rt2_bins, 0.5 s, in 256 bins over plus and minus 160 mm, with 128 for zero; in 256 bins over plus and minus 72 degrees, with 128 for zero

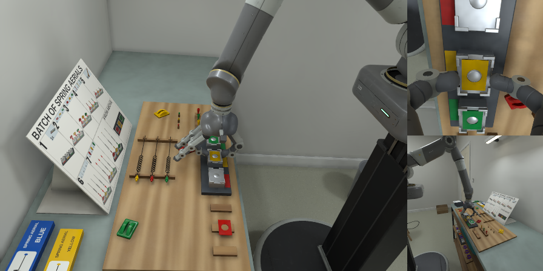R 531 -80 50, 0 0 -100, 100 -7 0, 37, tips 0 -31 157, 30 121 161, 0 29 160, -30 120 161. Base. Camera 686 673 708, -12 -79 -60, -99 9 8

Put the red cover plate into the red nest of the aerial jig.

0 128 182 144 128 128 128 193 128 128 128 128 129 127 128 128 128 128 129 128 128 128 128
